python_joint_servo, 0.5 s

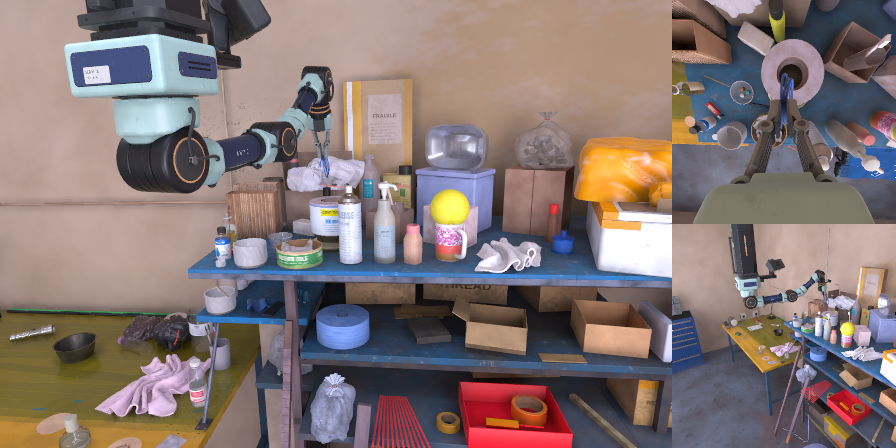R joints 4 85 43 7 -108 164, 697 -20 1583, 35 10 -93, 26 -96 0, 7. Torso joints 593. Base. Camera -633 -544 1703, 91 33 -24, 34 -94 -4
arm.servo_j([0.070, 1.483, 0.756, 0.128, -1.886, 2.866])
arm.gripper.move(0.007)
torso.move(0.593)
base.move(0.000, 0.000, 0.000)

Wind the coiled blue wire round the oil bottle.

arm.gripper.move(0.006)
base.move(-0.025, 0.135, -0.002)
